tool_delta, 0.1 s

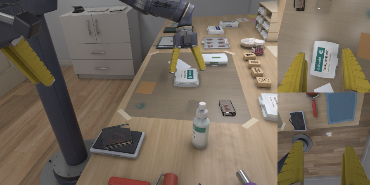R -234 183 307, 0 100 0, -42 0 -91, 110. L 162 402 809, 0 91 -42, -100 -1 -4, 101. Camera 447, -5 51 86, 99 10 0

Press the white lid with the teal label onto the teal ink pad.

R500500500 L500501500500500500460
